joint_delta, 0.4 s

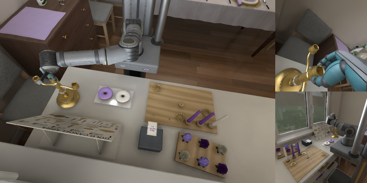R joints -13 75 -91 82 47 68 52, 414 -357 999, 0 1 -100, -45 -89 0, 26, tips 13 21 104, 18 60 106, 3 59 106. Torso joints 577. Base. Camera 775 109 1597, -52 -3 -86, -15 99 5

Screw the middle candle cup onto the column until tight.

R579542498362477657725482t502516496i499486497m500492498 B500500500
